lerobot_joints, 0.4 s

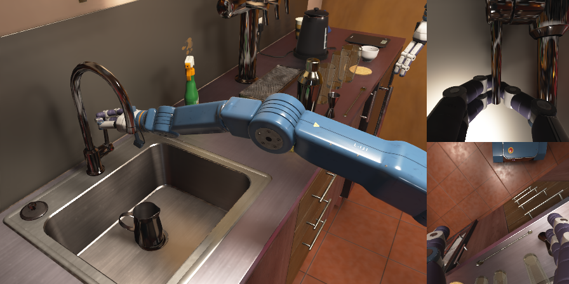R joints 161 0 84 0 -76 -90, 547 -225 1132, 0 0 -100, 0 100 0, 126, tips 0 -75 146, 12 74 147, -12 74 147. L joints 115 40 42 -149 -17 40, 753 755 1056, 71 68 -19, -67 73 11, 0, tips 0 5 144, 12 -4 146, -12 -4 146. Torso joints 665. Camera -187 785 1566, 77 -31 -56, -38 -92 -1
{"right_j1.pos": 160.6, "right_j2.pos": 0.0, "right_j3.pos": 84.1, "right_j4.pos": 0.0, "right_j5.pos": -75.6, "right_j6.pos": -90.0, "right_grip.pos": 100, "right_thumb_x.pos": 0.0, "right_thumb_y.pos": -74.9, "right_thumb_z.pos": 145.6, "right_index_x.pos": 11.5, "right_index_y.pos": 73.6, "right_index_z.pos": 146.7, "right_middle_x.pos": -11.5, "right_middle_y.pos": 73.6, "right_middle_z.pos": 146.7, "left_j1.pos": 114.8, "left_j2.pos": 39.9, "left_j3.pos": 42.3, "left_j4.pos": -149.1, "left_j5.pos": -17.2, "left_j6.pos": 40.3, "left_grip.pos": 0, "left_thumb_x.pos": 0.0, "left_thumb_y.pos": 4.9, "left_thumb_z.pos": 144.5, "left_index_x.pos": 11.5, "left_index_y.pos": -4.2, "left_index_z.pos": 146.4, "left_middle_x.pos": -11.5, "left_middle_y.pos": -3.8, "left_middle_z.pos": 146.2, "t1.pos": 665.2}

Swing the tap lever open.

{"right_j1.pos": 160.9, "right_j2.pos": 0.2, "right_j3.pos": 84.5, "right_j4.pos": -0.1, "right_j5.pos": -75.5, "right_j6.pos": -90.0, "right_grip.pos": 100, "right_thumb_x.pos": 0.0, "right_thumb_y.pos": -74.9, "right_thumb_z.pos": 145.6, "right_index_x.pos": 11.5, "right_index_y.pos": 73.6, "right_index_z.pos": 146.8, "right_middle_x.pos": -11.5, "right_middle_y.pos": 73.6, "right_middle_z.pos": 146.8, "left_j1.pos": 127.8, "left_j2.pos": 42.8, "left_j3.pos": 65.5, "left_j4.pos": -153.3, "left_j5.pos": -35.3, "left_j6.pos": 39.2, "left_grip.pos": 0, "left_thumb_x.pos": 0.0, "left_thumb_y.pos": -11.2, "left_thumb_z.pos": 135.4, "left_index_x.pos": 11.5, "left_index_y.pos": 12.8, "left_index_z.pos": 136.5, "left_middle_x.pos": -11.5, "left_middle_y.pos": 9.7, "left_middle_z.pos": 139.4, "t1.pos": 665.1}
